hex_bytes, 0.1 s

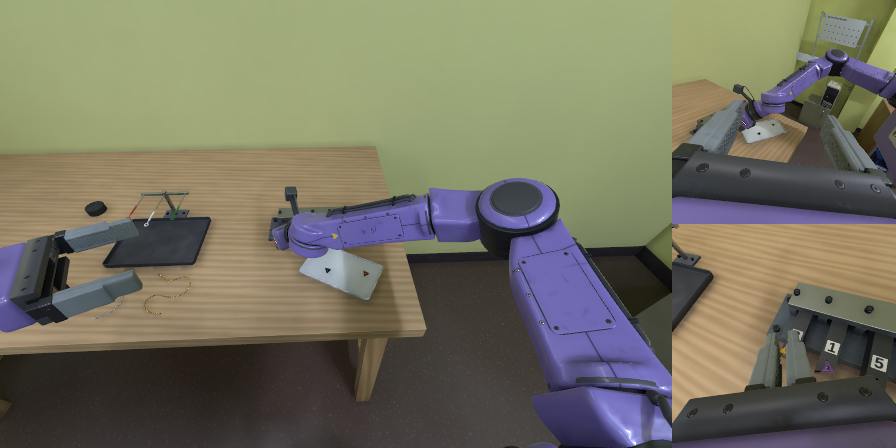R -136 533 512, -42 63 65, 84 0 54, 12. L -272 287 234, 87 7 48, 49 -3 -87, 94. Camera 598, 0 71 71, 100 0 0

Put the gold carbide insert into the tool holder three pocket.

7F37FF80A800800800FFF800800800800800800000
